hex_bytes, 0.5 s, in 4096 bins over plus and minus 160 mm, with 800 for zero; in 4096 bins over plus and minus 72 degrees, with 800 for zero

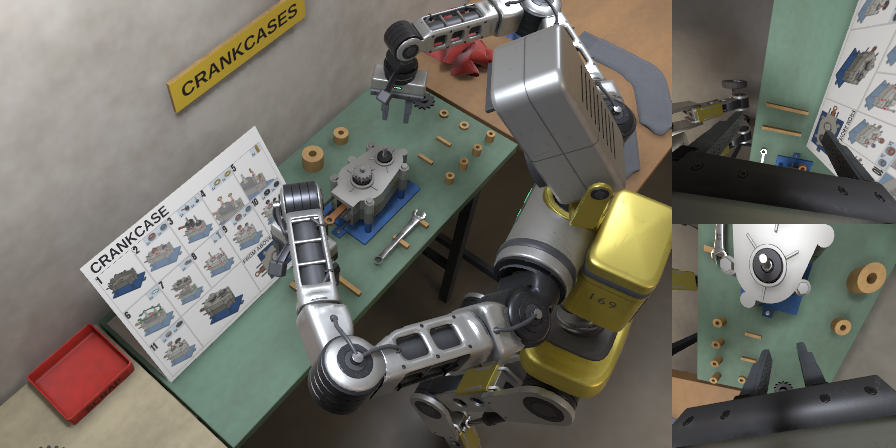R 126 1139 1055, 0 100 0, -98 0 21, 35. L -58 1090 635, 0 100 0, -75 0 66, 110. Base. Camera 1282, 0 83 56, 100 0 0

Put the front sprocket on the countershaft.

3166D6A6D7FA7FD8C9ADD800800800800800800000800800800
